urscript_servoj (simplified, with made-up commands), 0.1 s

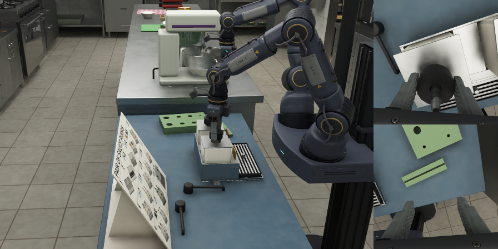R joints 4 -2 -8 108 -21 71 4, 341 -348 270, 0 0 -100, -17 -98 0, 61. L joints -29 34 -9 101 -17 54 8, 440 81 167, 0 0 -100, -40 -92 0, 48. Torso joints 528. Base. Camera 668 1473 820, -8 -91 -40, -100 8 1
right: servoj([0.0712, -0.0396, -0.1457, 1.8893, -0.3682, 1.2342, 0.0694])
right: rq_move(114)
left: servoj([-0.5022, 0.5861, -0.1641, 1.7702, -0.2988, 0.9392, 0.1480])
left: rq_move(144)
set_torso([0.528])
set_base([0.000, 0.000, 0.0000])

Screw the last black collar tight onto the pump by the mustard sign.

right: servoj([0.0709, -0.0393, -0.1453, 1.8886, -0.3685, 1.2350, 0.0700])
left: servoj([-0.4011, 0.5842, -0.0355, 1.7678, -0.3728, 0.9574, -0.3081])
left: rq_move(175)
set_base([0.000, 0.000, 0.0004])
